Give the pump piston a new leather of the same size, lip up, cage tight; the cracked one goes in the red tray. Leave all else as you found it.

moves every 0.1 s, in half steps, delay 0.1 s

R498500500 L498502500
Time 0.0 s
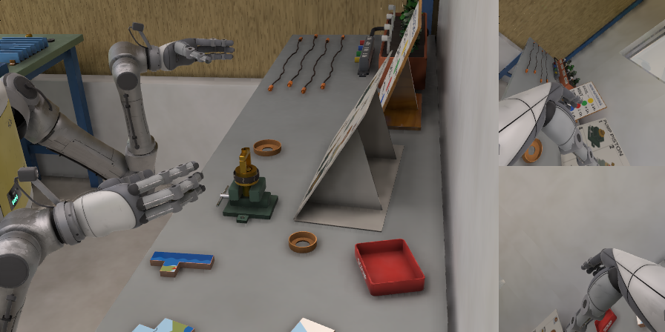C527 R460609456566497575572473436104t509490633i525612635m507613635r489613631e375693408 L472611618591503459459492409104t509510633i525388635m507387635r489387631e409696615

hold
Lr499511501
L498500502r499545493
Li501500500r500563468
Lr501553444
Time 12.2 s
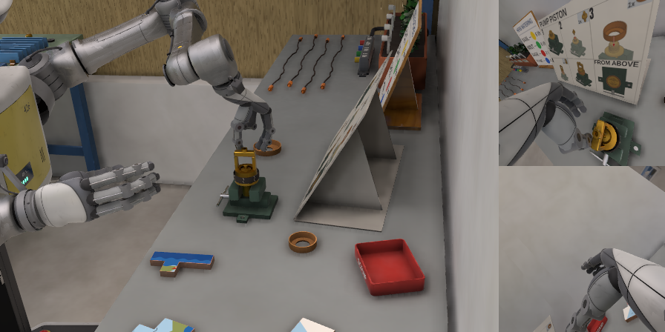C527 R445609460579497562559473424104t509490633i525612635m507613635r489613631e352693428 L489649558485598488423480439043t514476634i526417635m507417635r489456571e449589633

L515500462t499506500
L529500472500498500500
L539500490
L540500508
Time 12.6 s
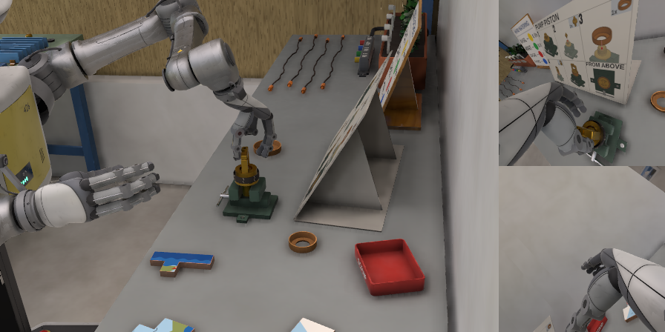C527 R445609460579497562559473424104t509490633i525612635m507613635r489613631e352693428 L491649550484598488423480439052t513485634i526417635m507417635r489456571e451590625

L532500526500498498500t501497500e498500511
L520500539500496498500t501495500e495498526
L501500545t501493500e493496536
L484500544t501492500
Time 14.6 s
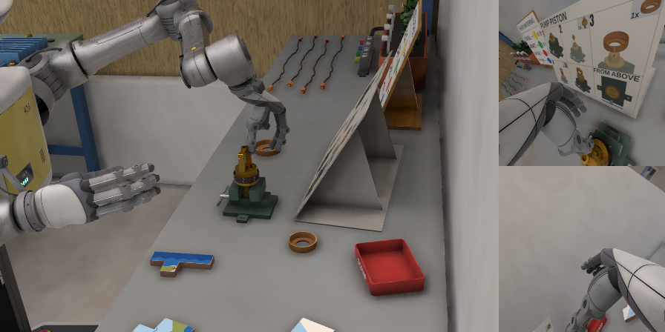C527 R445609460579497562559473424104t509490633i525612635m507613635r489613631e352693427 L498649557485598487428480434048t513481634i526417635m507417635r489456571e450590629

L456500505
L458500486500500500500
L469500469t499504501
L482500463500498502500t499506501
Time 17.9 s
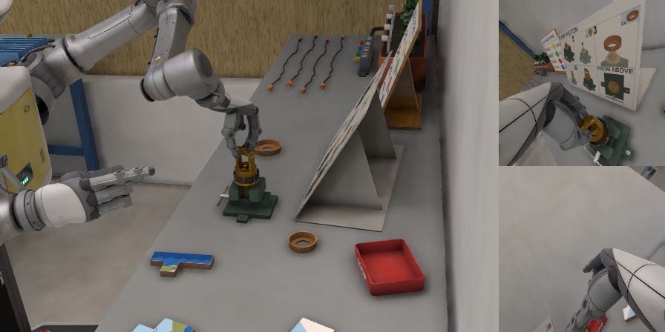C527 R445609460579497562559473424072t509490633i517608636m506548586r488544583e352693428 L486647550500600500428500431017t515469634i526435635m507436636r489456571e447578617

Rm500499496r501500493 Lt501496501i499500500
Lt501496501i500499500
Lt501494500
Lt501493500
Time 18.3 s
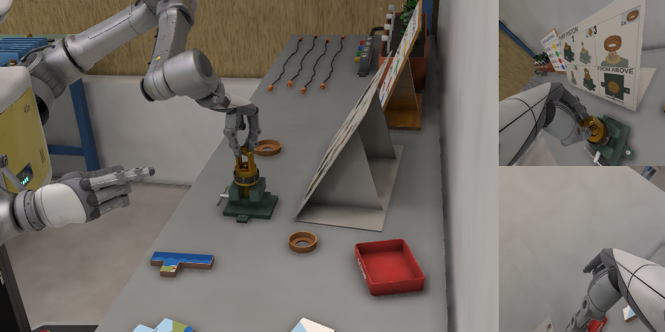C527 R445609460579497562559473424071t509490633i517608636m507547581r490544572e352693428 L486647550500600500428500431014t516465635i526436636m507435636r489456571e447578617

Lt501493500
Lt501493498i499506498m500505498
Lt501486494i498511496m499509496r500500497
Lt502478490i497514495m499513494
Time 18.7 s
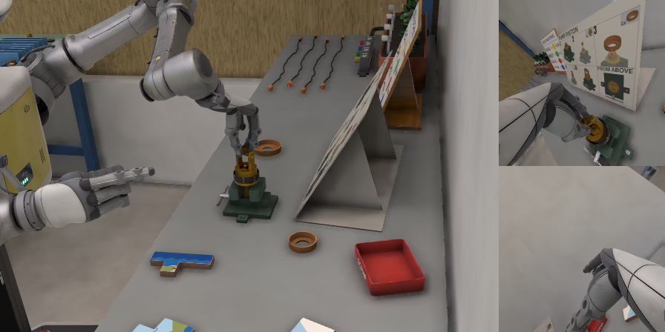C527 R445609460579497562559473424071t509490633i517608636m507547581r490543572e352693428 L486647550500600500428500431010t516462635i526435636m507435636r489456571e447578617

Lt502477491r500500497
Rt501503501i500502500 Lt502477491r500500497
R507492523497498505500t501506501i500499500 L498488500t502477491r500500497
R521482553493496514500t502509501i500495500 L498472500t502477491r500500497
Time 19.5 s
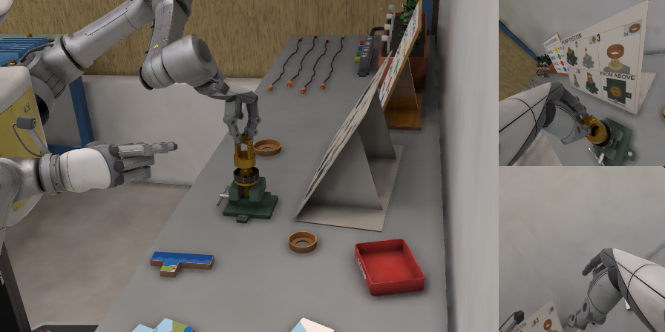C527 R453606477576515564565476428052t511504634i517598636m507547581r490543572e370678418 L486638550500600500428500431009t517461634i525436635m507436635r489455563e445574617

R540532598481494528500t500501500i499499500m500501500r500500499e609420505 L488462564500512500500t501478491r500499498e473472569
R540544596483494528500t500502499i499498499e602438522 L486484591500518500500t501478491e475490599
R539550594483494528500t500498499i500503499m500500501e602454539 L484500603500520500500t501478491r500498499
R539552594481494526500e600462551 L483502606500520500500t501478491
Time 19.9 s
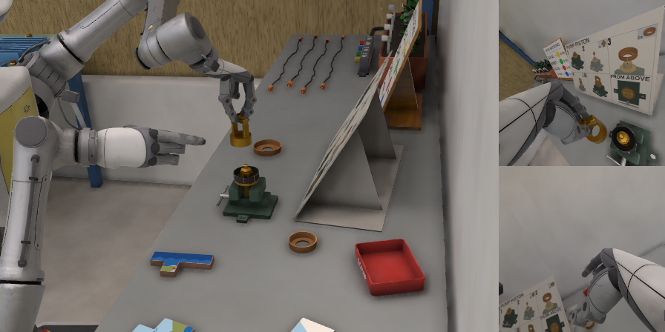C527 R462615497568536563572481433048t511507634i516595635m507548580r490543571e393662419 L484632565501600500421500438009t517461634i525436635m507436635r489454560e439567630

R539554592481494526500e598470562 L483502606500520502500t501478492m499511495
R539554592483494526500e586456554 L483500606500520502500t501478492
R539554594483494528500e582442553 L484502603500520500500t501478492
R539552592483496526500e573428550 L482502602500520500500t501478491e443536610
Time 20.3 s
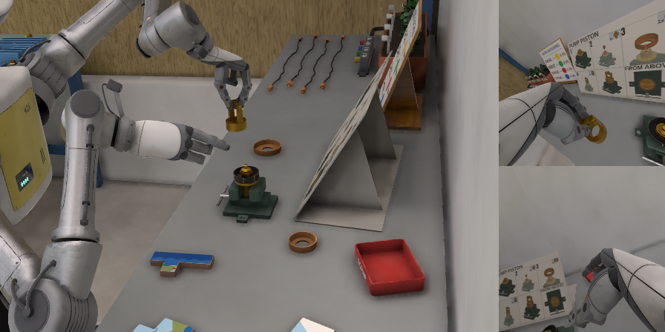C527 R471627516557556560578487438047t512508633i516595635m507547580r490543571e413654430 L481633587500600500413500451009t517461634i525437635m507437635r489453560e430569655

R541554592483496526500e570430555 L485502589500516502500t501477491
R541554592483494526500e566432562 L488500570500512502500t501477491
R540554586485494526500e559452570 L493500538500508500500t501478491
R537554582485494526500e552458575 L495500513t501478491
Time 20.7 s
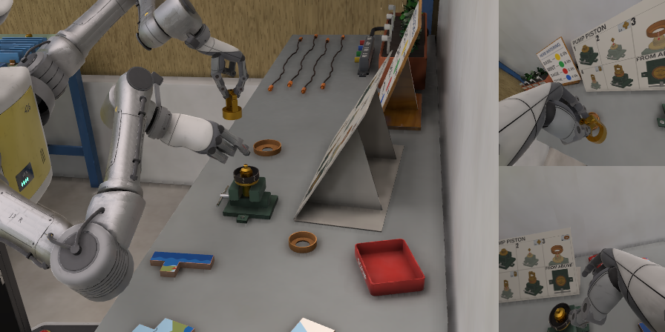C527 R480639535543572554581495442047t512508633i516595635m507547580r490543571e428640442 L479633604500600500408500461009t517461634i525437635m507437635r489453560e419575675

R530554565490496520500e537472560 Lt501478491
R519550545494496511500 Lt501478491
R509550525 L498500498t501478491
R503550516 Lt501478491
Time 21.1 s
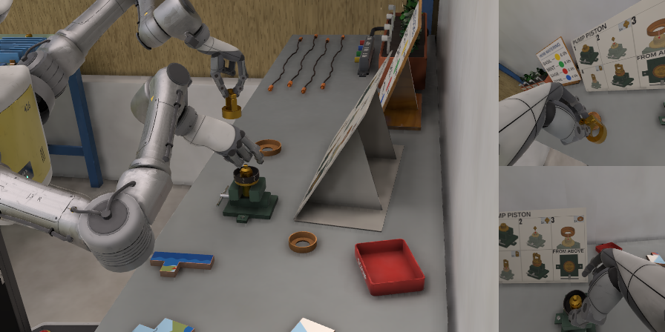C527 R486650547533581550583501444047t512508633i516595635m507547580r490543571e436634454 L479633605500600500408500462009t517461634i525437635m507437635r489453560e418575677

R502550512500500500500 Lt501478492
R502546510 Lt501478492
R499534506 Lt501478492
Lt501477491
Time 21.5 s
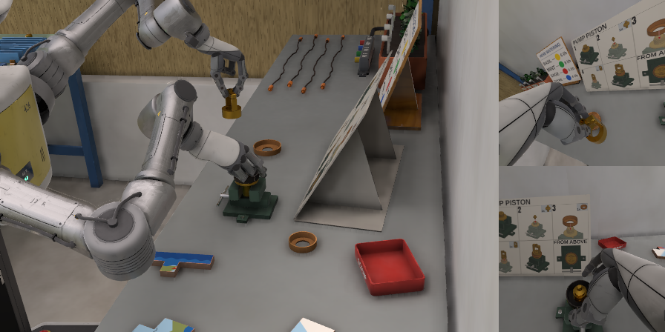C527 R486660549532581549583501444047t512508633i516595635m507547580r490543571e436640456 L479633605500600500408500462009t517461634i525437635m507437635r489453560e417575677

R498502500 Lt500477491
Lt500477491
Lt500477491
Lt500477491
Lt500477491
Lt500477491
Lt500478491
R496502499 L500500498t500478491
Lt500478491i499511496
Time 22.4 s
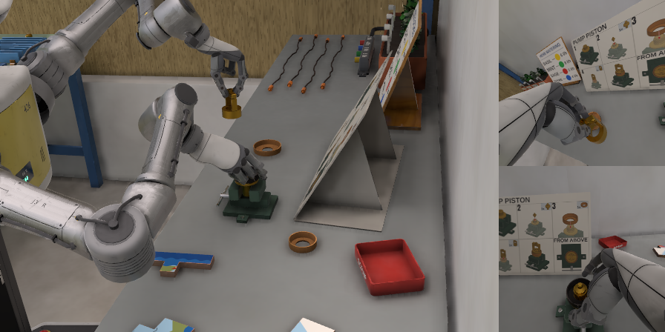C527 R487661550532581550583501444047t512508633i516595635m507547580r490543571e436641456 L479633605500600500408500462009t517461634i525437635m507437635r489453560e417575677

Lt500478492
Lt500478492i498511496
Lt500478492
Rt500503500i500496500 Lt500477491
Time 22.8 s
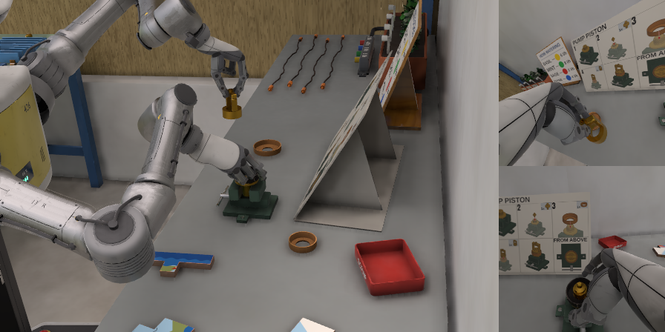C527 R486661550532581550583501444047t512508633i516595635m507547580r490543571e436641456 L479633605500600500408500462009t517462634i526437635m508437635r489453560e418575677

Rt501506500i500492500 Lt500477491
Rt502509500i500490500 Lt500478491
Rt502510501i500489501 Lt500478491
Rt502510501i500490501 Lt500478491
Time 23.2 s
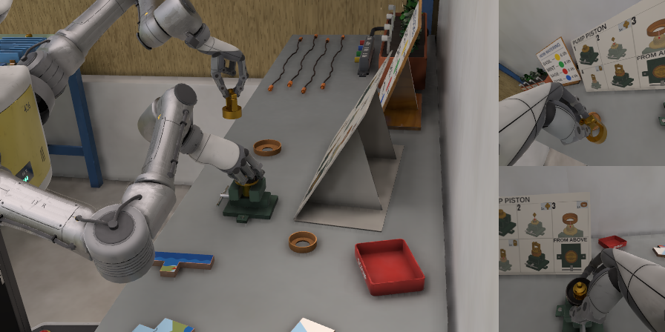C527 R486661549532581550583501444036t513514634i516586635m507547580r490543571e436641456 L479633605500600500408500462009t517461634i526437635m508437635r489453560e418575677

Rt499500500i500498500 Lt500478492
Rt500505499i501493499m500500497r500500498 Lt500478492
Rt500511498i501487497r500500497 Lt500478492
R498494500t500513499i501486498m500500496 Lt500478492
R498478500t500515498i501485497m500500497r500500497 Lt500478491
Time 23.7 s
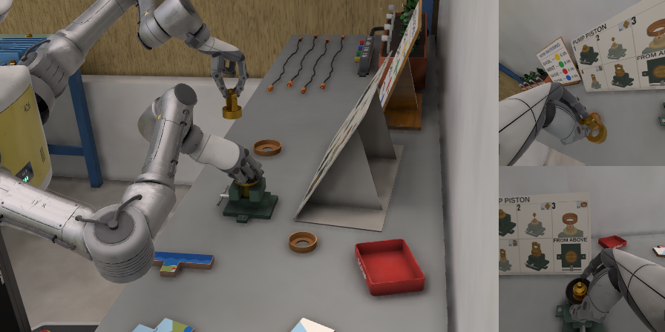C527 R486661549532581550583501444034t513515634i516584635m507547578r490544569e436641456 L479633605500600500408500462009t517462634i526437635m508437635r489453560e418575677

R500462498t501515498i502485498m500500497r500500497 Lt500478491
R503456495t501515498m500500497r500500497 Lt500478492
R511454485500502500500t501515498m500500497r500500497e503476495 Lt500478492
R532448467500506500500t501515498m500500497r500501497e498478490 Lt500478492
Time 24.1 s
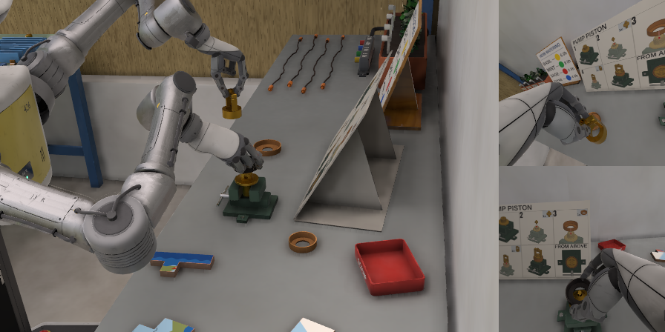C527 R487653549532581550583501444033t513516634i517583635m507547574r490544565e437637456 L479633605500600500408500462009t517461634i526437635m508437635r489453560e418575677

R549444449500508500500t501515498m500500497r499501497e494472479 Lt500478492
R560440441500510500500t501515498m500500497 L498498498t500478492
R563444438500510500500t501515498m500500497r500501498 Lt500478492
R568450433500510498500t501515498m500501498 Lt500478492
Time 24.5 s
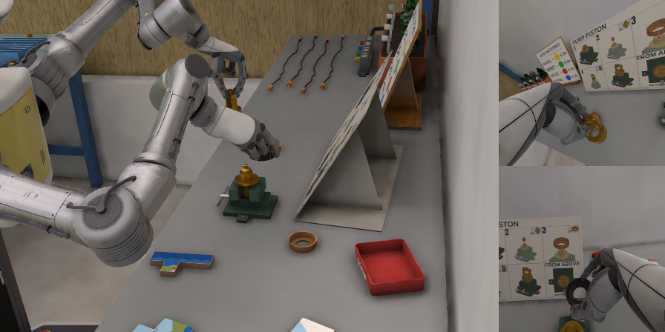C527 R498641538535581547579502439033t513516634i517583635m507547570r489545562e436630452 L479633604500600500408500462009t517462634i526437635m508437635r489453560e417576677

R571464429502510498500t501515498m500501498r500502499 Lt500478492
R573480426502510498500t501515498m500501499 Lt500478492
R574492424500512498500t501515498 Lt500478492
R577502425500512498500t501515498 Lt500478492
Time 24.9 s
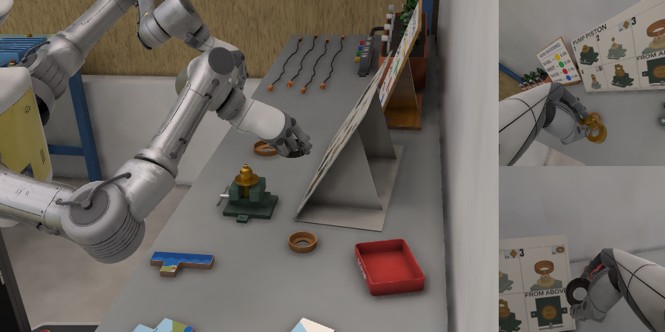C527 R514634523538581545575502434034t513516634i517584635m507548568r489547560e434625448 L479633605500600500408500462009t517462634i526437635m508437635r489453560e417576677

R577510425500510498500t501515498e497512496 Lt500478492
R575524426500510498500t501515498 Lt500478492
R570540431500512498500t501515498 Lt500478492
R565556436500512498500t501515498 Lt500478492
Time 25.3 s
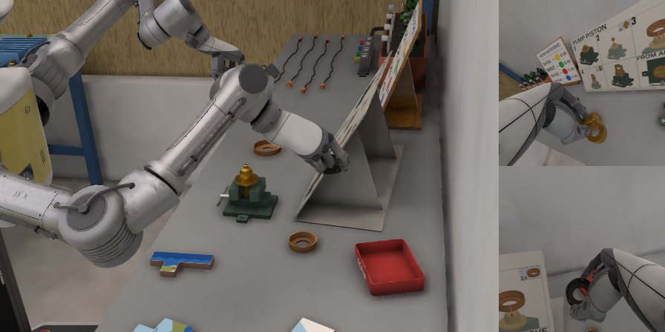C527 R530637507541581542570502428034t513516634i517584635m507548568r489547560e433626446 L479633604500600500408500462009t517462634i526437635m508437635r489453560e417576677

R560568441500512498500t501515498 Lt499478492
R558576443500512498500t501515498 Lt499478492
R554580446500510498500t501515498 Lt499478492
R553580449500510498500t501515498 Lt499478492
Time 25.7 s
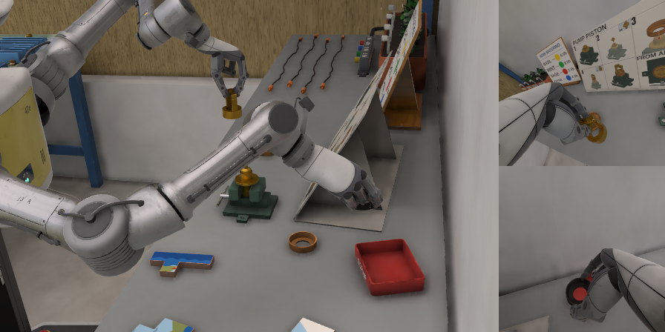C527 R543651494544581539564502423034t513516634i517584635m507548568r489547560e433631447 L479633604500600500408500462009t517462634i526437635m508437635r489453560e417576677

R549576451499510496500t501515498 Lt499478492
R541564461500510498500t501515498 Lt499478492
R529546472t501515498 Lt499478492
R512524489500504498500t501515498 Lt499478492
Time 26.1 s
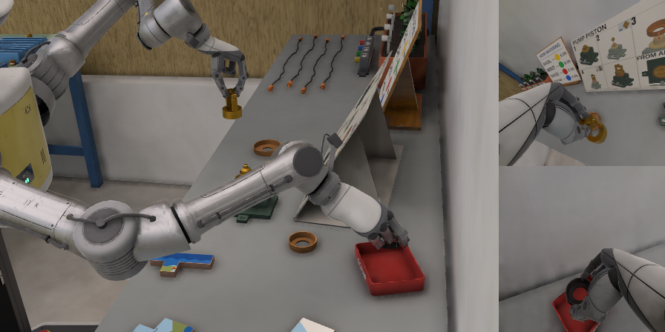C527 R554665484547581536559502419034t513516634i517584635m507548568r489547560e435636451 L479633604500600500408500462009t517462634i526437635m508437635r489453560e417576677

Rt501515498 Lt499478492
Rt501515498 Lt499478492
Rt501515498 Lt499478492
Lt499478492
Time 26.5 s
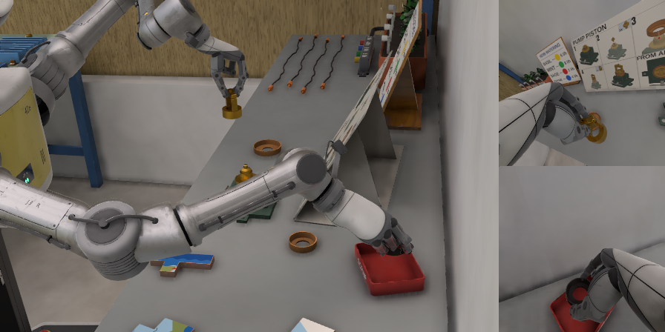C527 R555667484548581535558501419034t513516634i517584635m507548568r489547560e435637452 L479633605500600500408500462009t517462634i526437635m508437635r489453560e417576677

Lt499478492
R498506500 Lt499478492
R500524500 Lt499478492i498510497
R500540500 Lt499478492
R498544500 Lt499478491
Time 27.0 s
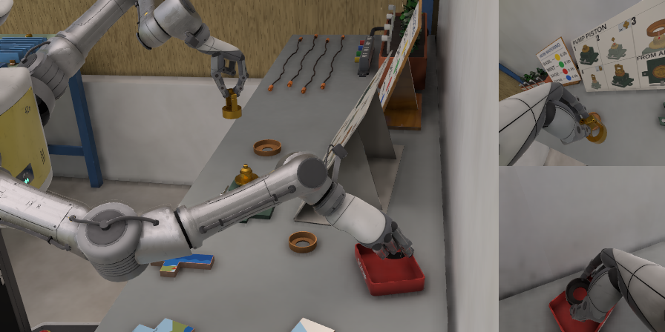C527 R555670484548581535558501419034t513516634i517584635m507548568r489547560e435638453 L479633605500600500408500462009t517461634i526437636m508437635r489453560e417576677

R498538500 Lt499478491
R498534500e495526507 Lt499478492
R496528501e497522507 Lt499478492
R498516498 Lt499478492
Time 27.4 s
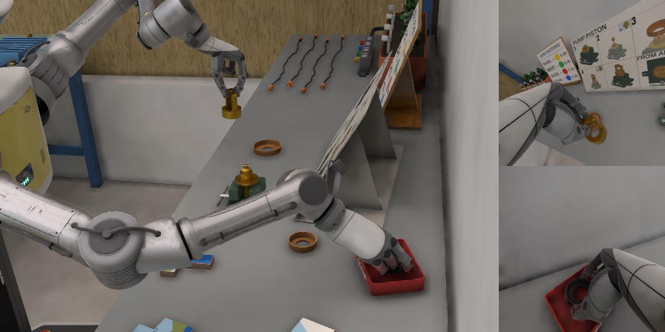C527 R555678484547581535558501419034t513516634i517584635m507548568r489547560e435643453 L479633605500600500408500461009t517461634i526436636m508437635r489453560e417576677

Lt499478492
R498502500 Lt499478492
Lt499478492
Lt499478492
Rt501513498i500487498 Lt499478492
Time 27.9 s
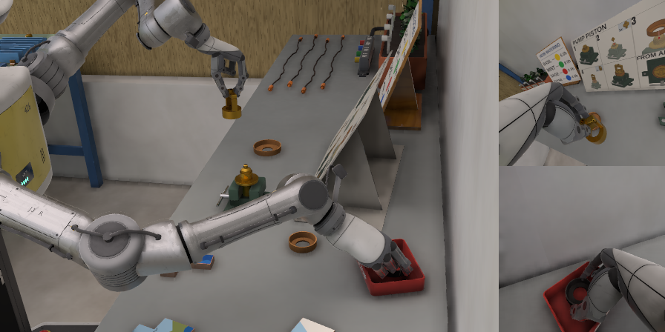C527 R555679484548581535558501419034t513516634i517584635m507548568r489547560e435644454 L479633605500600500408500462009t517461634i526437636m508437635r489453560e418576677

Rt501506500i500494500 Lt499478492
Rt500499500i501500500 Lt499478492
R498502500i501500500 Lt499478492
Ri500501500 Lt499478492
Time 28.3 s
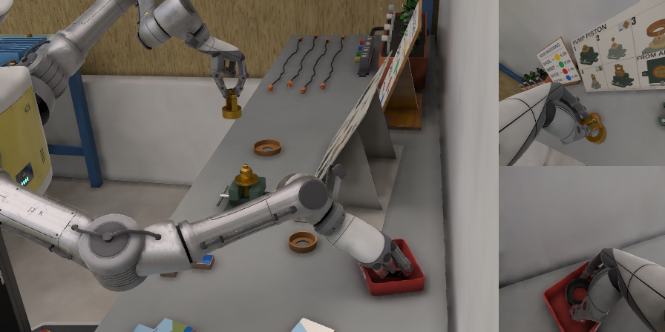C527 R555679484548581535558501419036t513514634i517585636m507548568r489547560e435644454 L479633605500600500408500462009t517461634i526437636m508437635r489453560e418576677

Rt500499500 Lt499478492
Rt500498500i500502500 Lt499478492
R498500498t499494500i500507500m500499502r500499502 Lt499478492m498511495
R498498498t499490500i500509500m500499506r500498505 Lt499478492
R498480500t498490500m500498508r500497507 Lt499478492
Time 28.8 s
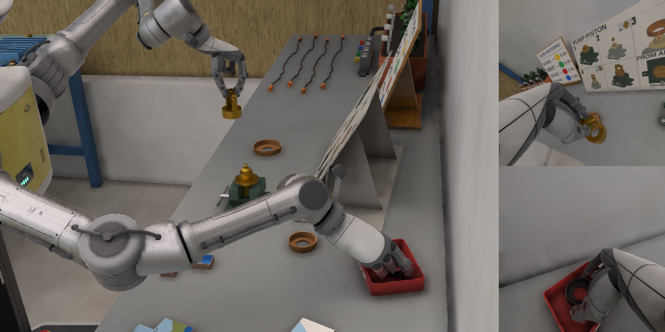C527 R555679484548581535558501419039t512513634i517588636m507548568r489546561e435644454 L479633605500600500408500462009t517461634i526436636m507437635r489453560e418576677

R496456501i500503500m500499508r500498507 Lt499478491i499511496m500510495
R481440506t500501500m500500506r500499505 Lt499478491
R456438515500498500500m500501504r500500503 Lt498478491
R435442523t501504500r500500502 Lt498478492
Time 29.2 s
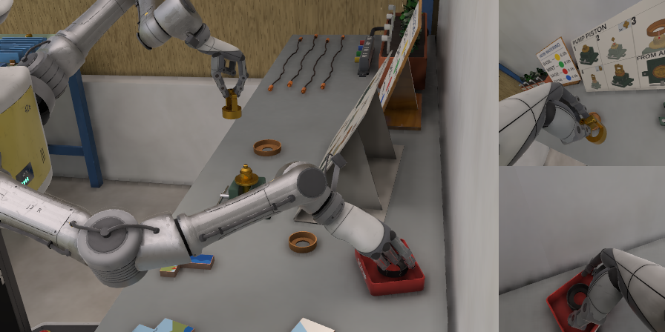C527 R553672484548580535558501419051t511504634i517595636m507546578r489543569e434640452 L479633605500600500408500462009t517461634i527437636m507437635r489453560e418576677

R424446528498496500500 Lt498478492i497509497
R415456532t500501500 Lt498478492
R409468535500496502500e474498462 Lt498478491i498510496
R405484535501496504500e475508468 Lt498478492i498511496
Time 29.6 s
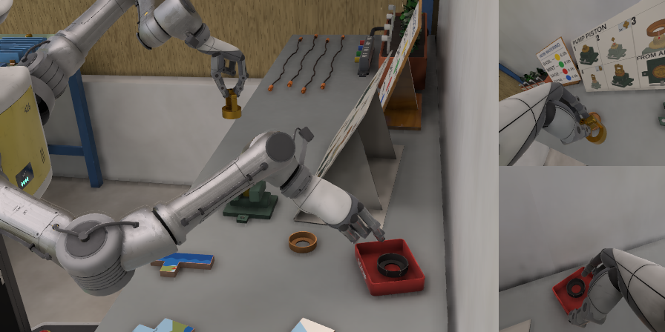C527 R539660490548580535559500420047t512507634i517595636m507547580r489543571e429637442 L479633605500600500408500462009t517461634i526437636m507437635r489453560e418576677

R403500536501496504500e476508470 Lt498478492
R405516535500496502500 Lt498478491i498510496
R409530533500496502500 Lt498478491
R422536530499496504500 Lt498478491
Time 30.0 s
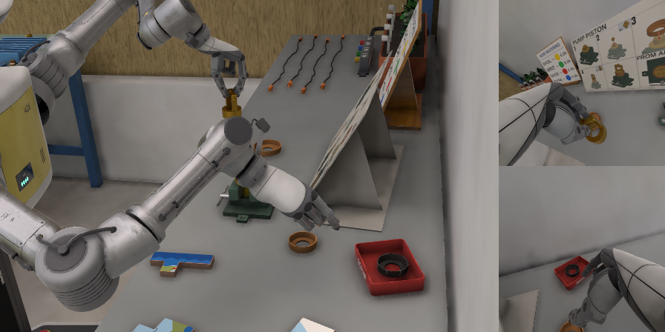C527 R519660497547581536561500421048t511507634i517595636m507547580r489543571e423639435 L479633605500600500408500462009t517462634i526437636m507437635r489453560e418576677

R441536522 Lt498478492
R466526513500498502500 Lt498478492
R485514505 Lt498478492
Lt498478492
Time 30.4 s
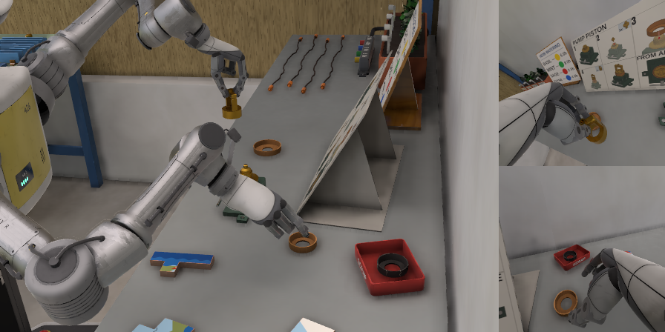C527 R507666502545581537562500422048t511507634i517595636m507547580r489543571e420642433 L479633605500600500408500462009t517462634i527437635m507437635r489453560e418576677

Lt498478492
Lt498478492
Lt498478491
R498500502 Lt498478491
R511514512 Lt498478491
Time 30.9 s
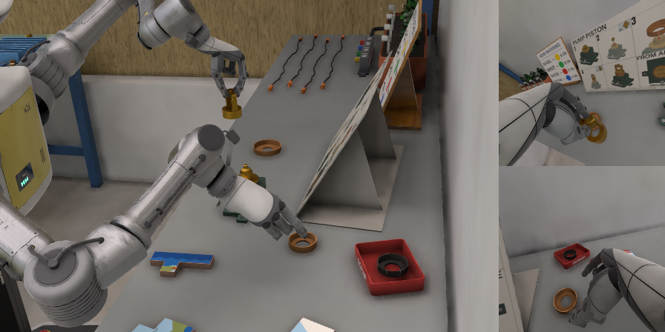C527 R506666502545581537563501422048t511507634i517595636m507547580r489543571e420642432 L479633604500600500408500462009t517462634i527437635m507437635r489453560e418576677

R527532525 Lt498478492
R535544530 Lt498478492
R527544525 Lt498478492
R518544517 Lt498478492
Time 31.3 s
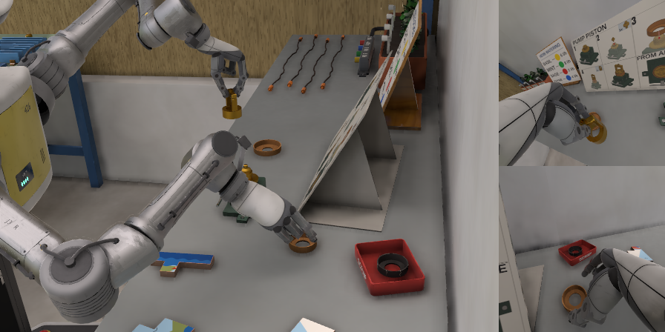C527 R512673507544582537563501422048t511507634i517595636m507547580r489543571e423645437 L479633605500600500408500461009t517462634i527437635m507437635r489453560e418576677

R508542511e501530514 Lt498478492
R503530504 Lt498478492
Lt498478492
Lt498478492
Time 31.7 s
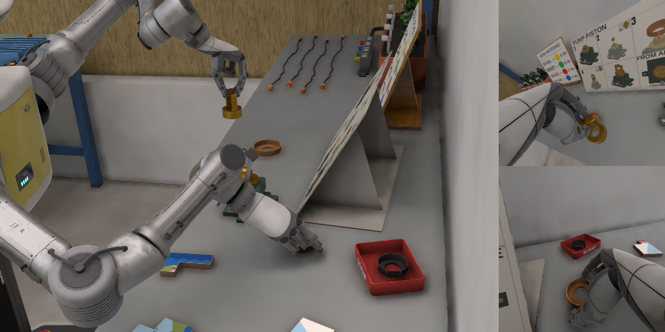C527 R514680509545581537563501422048t511507634i517595636m507547580r489543571e424650440 L479633604500600500408500462009t517462634i527437635m507437635r489453560e418576677

R498500500 Lt498478491
Lt498478491
Rt500503500i499497500 Lt498478492
Rt501507500i499493500 Lt498478492
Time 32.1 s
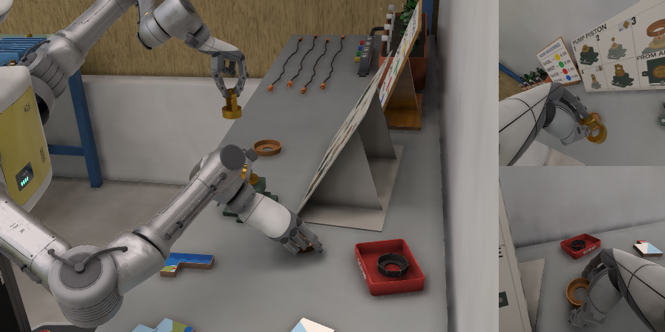C527 R514680509545581537563501422048t511507634i517595636m507547580r489543571e424650440 L479633605500600500408500462009t517462634i527437635m507437635r489453560e418576677

Rt502510500i500490500 Lt498478492
Rt501510500i500489500 Lt498478492
Rt501509500i500489500 Lt498478491
Rt499499500i500498500 Lt498478491
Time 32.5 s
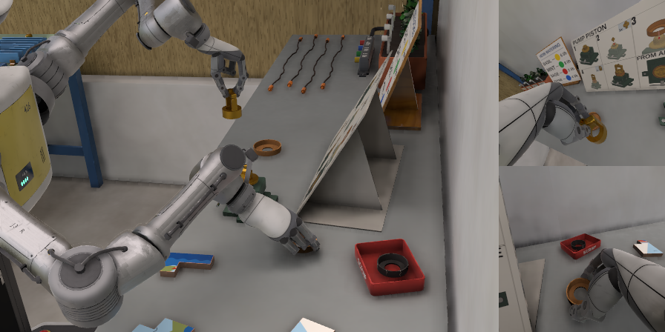C527 R514680509545581537563501422034t513516634i516585636m507547580r489543571e424650440 L479633605500600500408500462009t517462634i527437635m507437635r489453560e418576677

Rt500504499i501493499m500500499r500500499 Lt498478491
Rt500511499i502488498m500500496r500500497 Lt498478492
Rt500514498i501487498 Lt498478492
Rt501517498i501486498m500500497r500500497 Lt498478492
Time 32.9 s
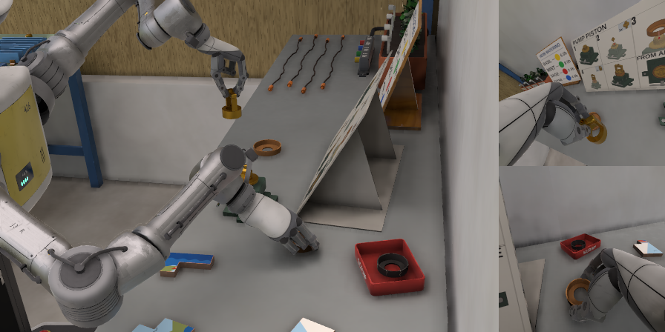C527 R514680509545581537563501422034t513515634i517583635m507547577r489543569e424650440 L479633605500600500408500462009t517462634i527437635m507437635r489453560e418576677

R496484503500498500500t501517498m500500497r500500497 Lt498478492
R493462507t501516498m500500497r500500497 Lt498478492
R484438520500494500500t501516498m500500497r500501497 Lt498478491
R474424534500490500500t501516498m500500497r500501497 Lt498478491
